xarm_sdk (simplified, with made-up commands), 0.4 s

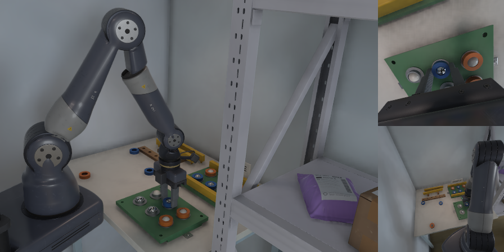R 337 -206 840, 1 -1 -100, -31 -95 0, 40. Base. Camera -501 -753 1481, 81 47 -36, 52 -85 5
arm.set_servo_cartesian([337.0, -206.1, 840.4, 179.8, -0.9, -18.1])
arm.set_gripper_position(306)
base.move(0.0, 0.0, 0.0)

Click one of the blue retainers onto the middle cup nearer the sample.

arm.set_servo_cartesian([336.9, -206.4, 840.1, 179.7, -0.4, -18.1])
arm.set_gripper_position(422)
base.move(-0.2, 0.1, 0.0)
